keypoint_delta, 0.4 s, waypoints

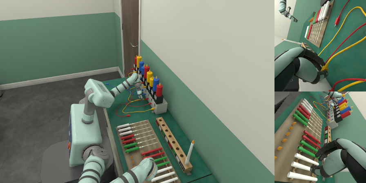R 78 899 494, 19 98 -3, 12 0 99, 21, tips 13 22 104, 20 56 105, 6 56 105. L 46 1006 1228, 37 93 -6, -5 9 99, 7, tips 13 -31 103, 20 -51 105, 5 -51 104. Base. Camera 1076, 0 60 80, 100 0 0

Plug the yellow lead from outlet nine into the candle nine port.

R501500501498501495499501504t500500500i500501500m500500500 L496445499494498524502502540t501488496i499507498m500507498 B500499500
